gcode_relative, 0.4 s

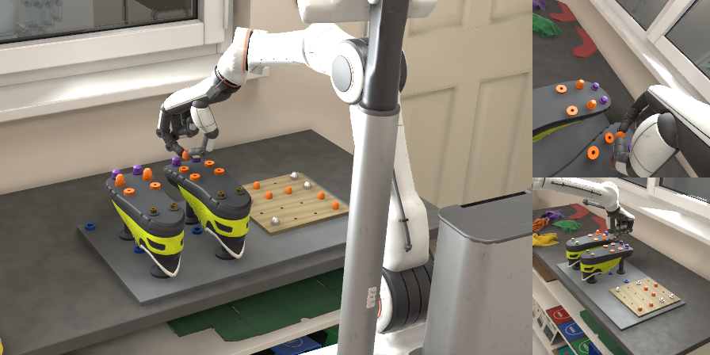R 698 112 183, 0 0 -100, 82 57 1, 2, tips 25 49 154, 26 81 157, 9 64 89, -15 61 80, -31 59 73. Base. Camera -916 758 981, 80 -42 -44, -45 -89 4

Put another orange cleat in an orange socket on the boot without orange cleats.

G91 G1 X-7.0 Y7.9 Z-15.8 A0.0 B0.0 C0.0 S0.2
